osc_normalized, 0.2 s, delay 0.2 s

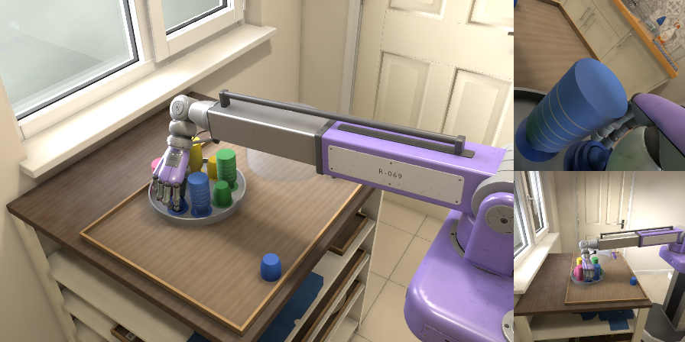R 759 119 51, 8 5 -100, -34 94 1, 36, tips 15 20 122, 21 70 123, 4 71 123, -13 64 120, -28 66 108. Base. Camera 37 760 856, 47 -64 -61, -82 -57 -3

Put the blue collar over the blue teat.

[-0.001, 0.000, -0.022, 0.000, 0.000, 0.000, 0.31, 0.000, 0.000, 0.000, 0.000, 0.000, 0.000, 0.000, 0.000, 0.000, 0.000, 0.000, 0.000, 0.000, 0.000, 0.000, 0.000, 0.000, 0.000]
